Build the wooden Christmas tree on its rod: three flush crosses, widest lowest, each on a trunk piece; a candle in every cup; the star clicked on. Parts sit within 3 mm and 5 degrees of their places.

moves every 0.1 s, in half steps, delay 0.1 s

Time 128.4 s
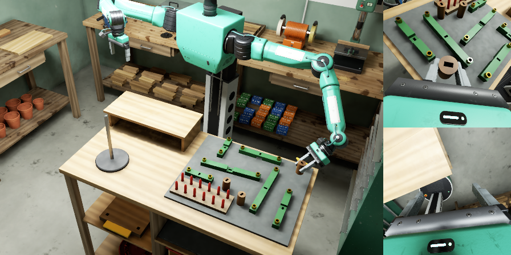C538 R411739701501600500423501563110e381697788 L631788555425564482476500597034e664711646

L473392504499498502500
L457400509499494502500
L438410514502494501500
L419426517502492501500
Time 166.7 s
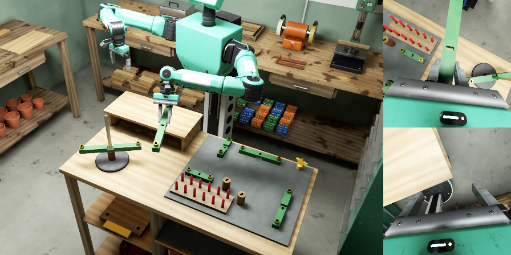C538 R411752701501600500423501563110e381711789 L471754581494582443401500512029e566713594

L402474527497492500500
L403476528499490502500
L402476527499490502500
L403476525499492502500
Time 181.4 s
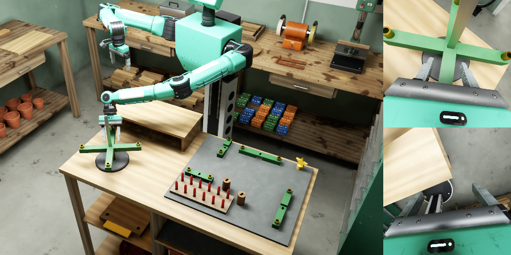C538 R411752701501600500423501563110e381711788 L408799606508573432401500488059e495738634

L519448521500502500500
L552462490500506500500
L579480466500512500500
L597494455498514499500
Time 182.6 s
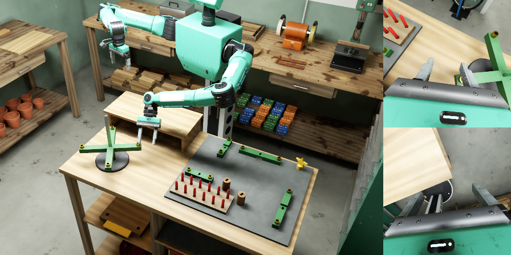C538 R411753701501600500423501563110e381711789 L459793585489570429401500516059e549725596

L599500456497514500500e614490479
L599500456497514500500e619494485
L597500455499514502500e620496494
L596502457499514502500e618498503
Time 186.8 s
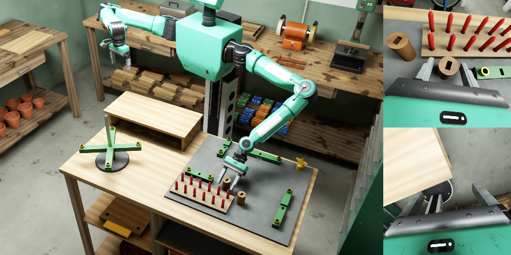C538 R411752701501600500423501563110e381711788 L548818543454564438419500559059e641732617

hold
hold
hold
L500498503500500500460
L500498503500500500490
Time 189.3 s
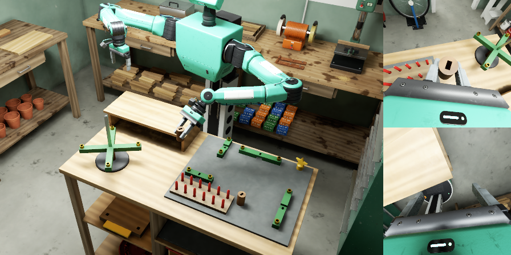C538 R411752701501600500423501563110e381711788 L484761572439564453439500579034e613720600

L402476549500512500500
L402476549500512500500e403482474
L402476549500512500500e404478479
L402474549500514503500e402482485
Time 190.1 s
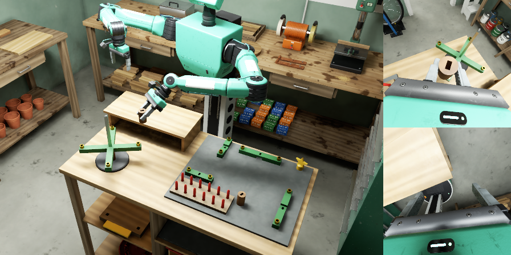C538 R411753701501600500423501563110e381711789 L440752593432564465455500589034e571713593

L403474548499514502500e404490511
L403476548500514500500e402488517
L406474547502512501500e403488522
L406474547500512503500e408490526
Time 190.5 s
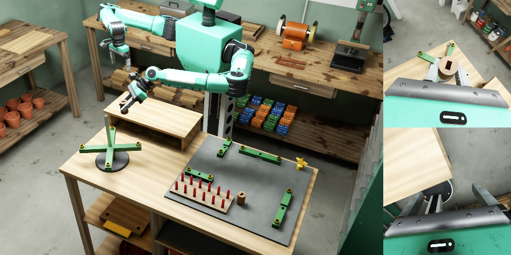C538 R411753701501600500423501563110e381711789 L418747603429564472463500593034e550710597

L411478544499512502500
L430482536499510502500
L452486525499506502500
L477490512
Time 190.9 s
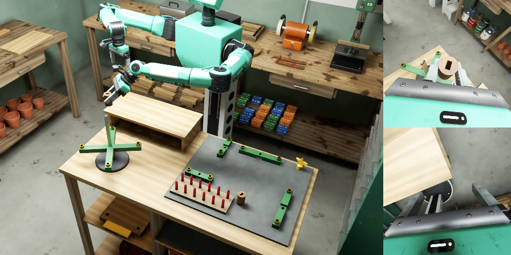C538 R411753701501600500423501563110e381711789 L403744610427564476469500595034e535709602

hold
hold
hold
hold
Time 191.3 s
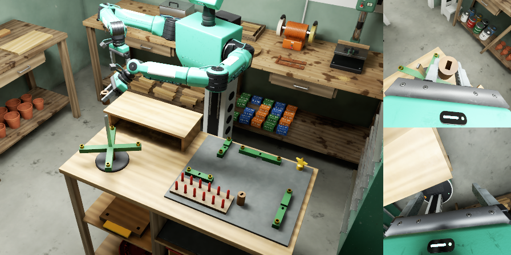C538 R411752701501600500422501563110e381711789 L403744610427564476469500595034e534709603

hold
L504498501
L507498501
hold
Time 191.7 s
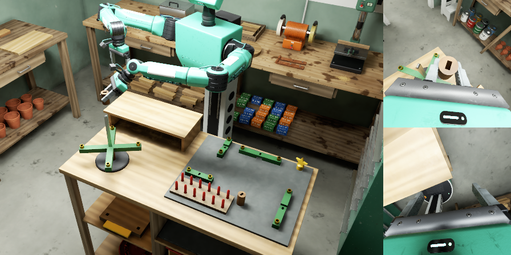C538 R411753701501600500423501563110e381711789 L403744610427564476469500595034e535709603

hold
L503498500
hold
L504498488
L507500469
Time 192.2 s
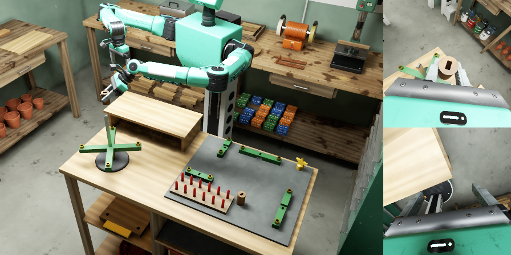C538 R411753701501600500423501563110e381711789 L403744608427564476469501595034e535709602

L509500453
L510502446
L511502445
L511502445502500501500
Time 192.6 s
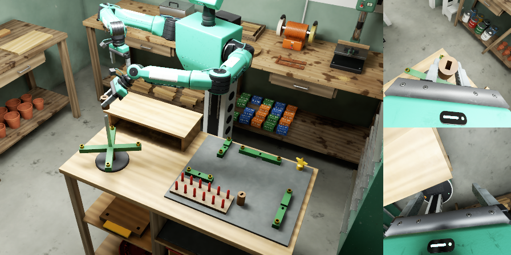C538 R411752701501600500423501563110e381711789 L405745596427564476469500595034e538711601

L508506455
L507516472500500500500
L504522488
L502522497
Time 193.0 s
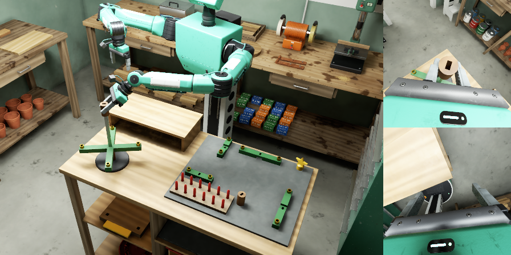C538 R411752701501600500423501563110e381711789 L405749591427564477470500595034e539714600

L504516501
L504508501
Le493498502
hold
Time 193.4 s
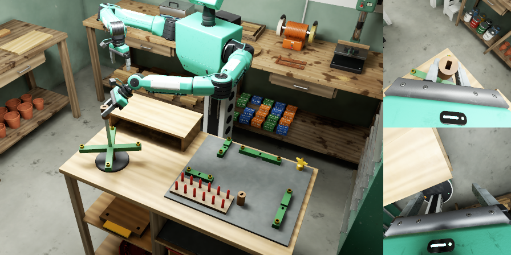C538 R411752701501600500423501563110e381711789 L405751591427564477470500595034e539715600

hold
hold
L504522501500500500500
L504550501
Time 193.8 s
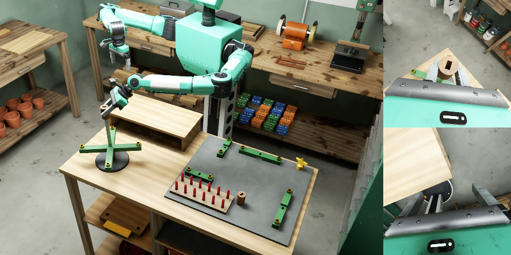C538 R411752701501600500423501563110e381711789 L405752591427564477470500595034e539716600

L503570500
L503574500
L504576501
L503578500e490538502
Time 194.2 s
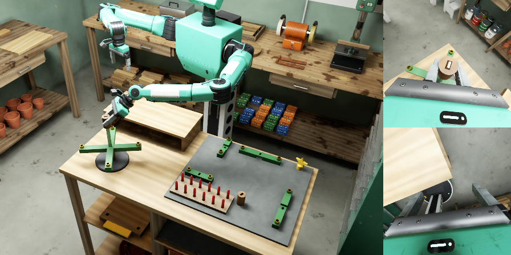C538 R411752701501600500423501563110e381711789 L405771591427564477470500595034e538724599

L503578500
L504574501
L503572500
L503562500
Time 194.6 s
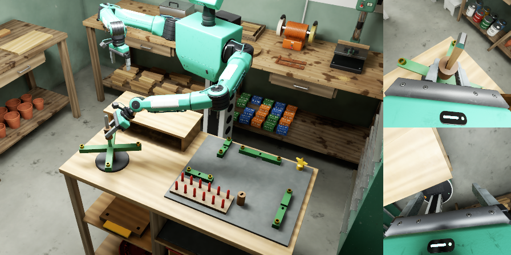C538 R411752701501600500423501563110e381711789 L405787591427564477470500595034e537733600

L504546501
L502532501
L502524501e491510505
L504520501
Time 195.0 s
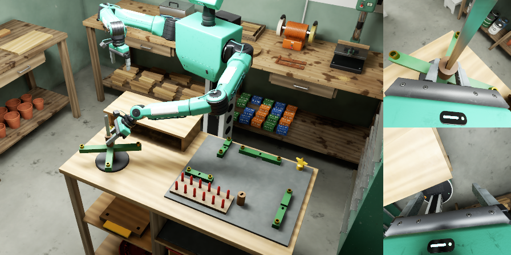C538 R411752701501600500423501563110e381711789 L405794591427564477470500595034e537738601

L504512501
hold
hold
L502502501501500498522
hold
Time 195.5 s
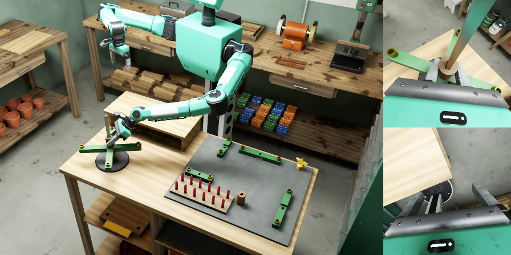C538 R411752701501600500423501563110e381711789 L405795591427564477470500595034e536739601

hold
hold
hold
hold
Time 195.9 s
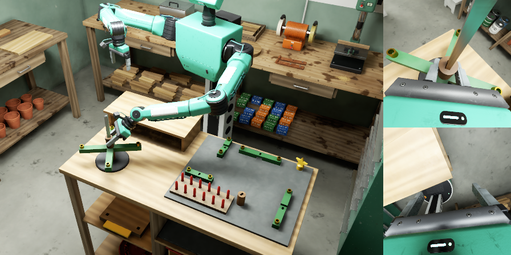C538 R411753701501600500423501563110e381711789 L405796591427564477470500595056e536739601

hold
hold
L509494502
L523480506
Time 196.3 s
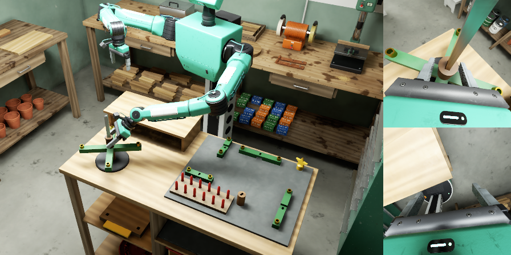C538 R411752701501600500423501563110e381711789 L406796591427565477470500595056e536739601

L541468510
L559464509500498500500
L574468500501496498500
L589484484502494494500e570484479
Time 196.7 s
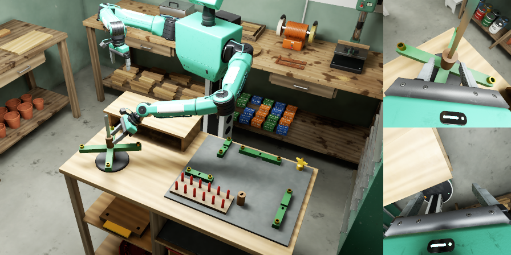C538 R411752701501600500423501563110e381711789 L417789592428565476468500595056e548735596

L602500469503490493500e579486481
L607508463503488493500e584490485
L608510461503488493500e586492489
L608512461503488493500e583488492
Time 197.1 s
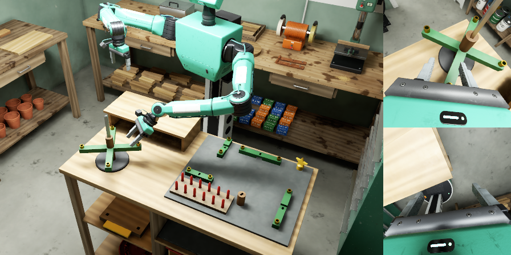C538 R411752701501600500423501563110e381710789 L442791584434569471459500591056e567733593

L607510463505488491500
L606508464505488491500
L606508464503488493500
L607510463503488493500e578488508
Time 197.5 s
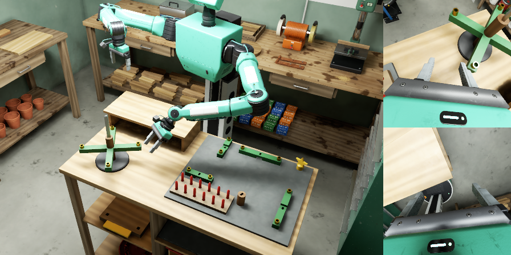C538 R411752701501600500423501563110e381711789 L462793577440573468452500588056e586731593

L605508461505488491500
L605506461505488491500
L606510464505490494500
L606510464505488494500e572492522
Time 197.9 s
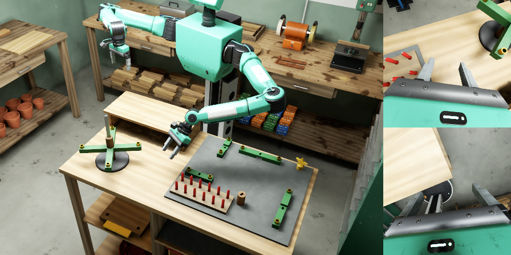C538 R411752701501600500423501563110e381711789 L485795568447578465445500583056e604730597

L606508464503488493500
L604506463503488493500
L606510464506488492500
L606508464506488492500
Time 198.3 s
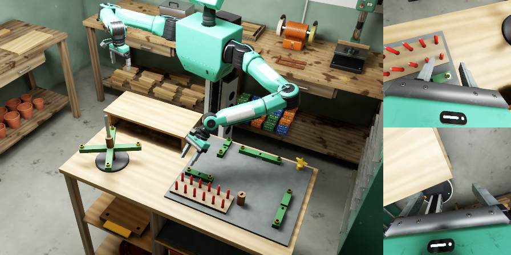C538 R411752701501600500423501563110e381711789 L511797559456582464436500577056e620729603

L606508464505488494500
L606508464505488494500e552496531
L604508466505488494500e547492530
L603506464505488494500
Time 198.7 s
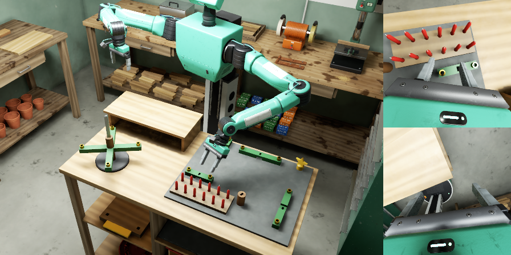C538 R411752701501600500423501563110e381711789 L534799551463585464430500571056e633728611

L604508466505488494500
L604508466508488493500
L606508464508488493500
L604506466505488494500
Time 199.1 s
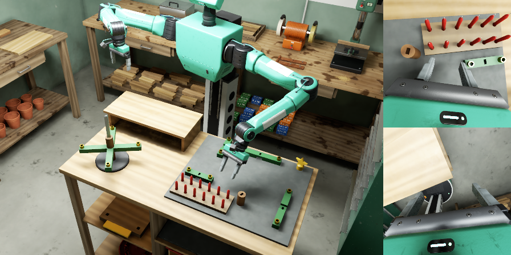C538 R411752701501600500423501563110e381711788 L557802543470589465424499565056e642728618

L604506466505488494500
L604506466505488494500
L604508466507488495500
L604508466507488495500
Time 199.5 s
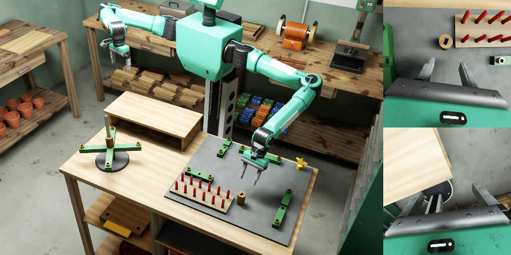C538 R411752701501600500423501563110e381711788 L580804535476592468418499557056e648728624

L604506466507488495500
L604506466507488495500
L604506466507488495500
L600506468505488494500
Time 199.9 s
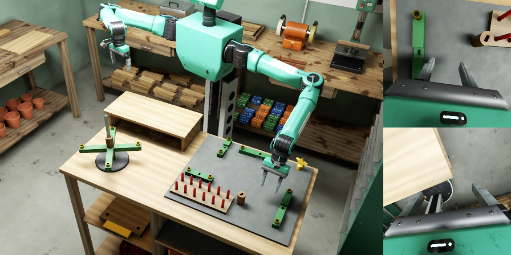C538 R411752700501600500423501563110e381711788 L603806527482594471413499550056e649728625

L592510471505488494500
L563522482
L532532492501496498500
L511522499
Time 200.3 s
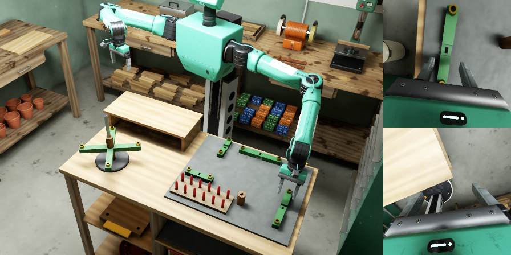C538 R411752700501600500423501563110e381711788 L615811523485595473411499546056e647729624

hold
hold
L499496504
hold
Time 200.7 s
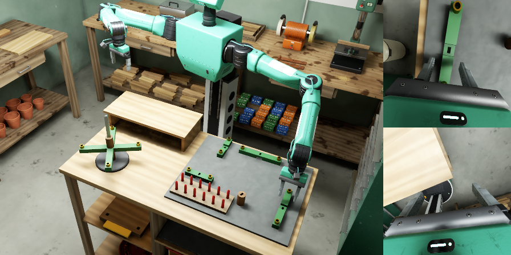C538 R411752701501600500423501563110e381711788 L615811523486595472411500546056e647729623

hold
L498498503
L496498505
L496496505
hold
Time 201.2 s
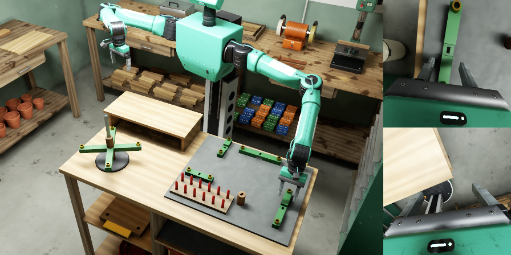C538 R411752700501600500423501563110e381711788 L614811523486595472411500545056e647729623

hold
hold
L500516503
L501534506
L501542506
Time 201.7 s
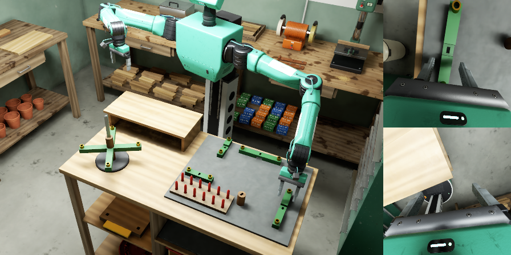C538 R411752701501600500423501563110e381711788 L614815524486595472411500546056e646729622

L501540506
L500532503
L500522503
L500510503
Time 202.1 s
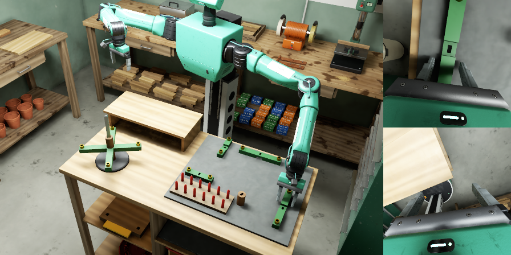C538 R411752700501600500423501563110e381711788 L614823524486595472411500546056e644731621

hold
hold
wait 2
L500496503500500500460
L500496503500500500460
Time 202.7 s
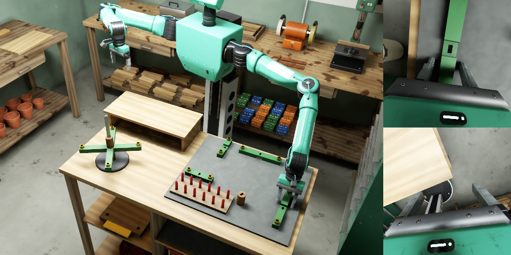C538 R411752700501600500423501563110e381711788 L614824524486595472411500546052e644731620

L500496503500500500460
L500496503500500500469
hold
hold
L498482503
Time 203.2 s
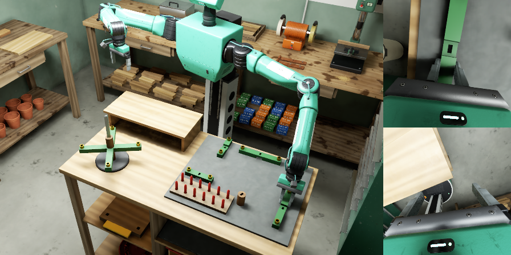C538 R411752700501600500423501563110e381711788 L614824524485595472411500546029e644731620

L498454503
L499424502
L500402503
L499390504
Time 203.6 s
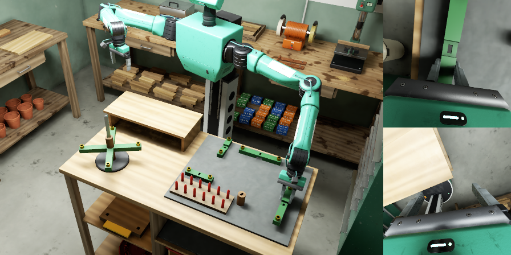C538 R411752700501600500423501563110e381711789 L614813524486595472411500545029e648729624

L495388503
L488390506500502500500
L480394509500504500500
L462400516500506500500
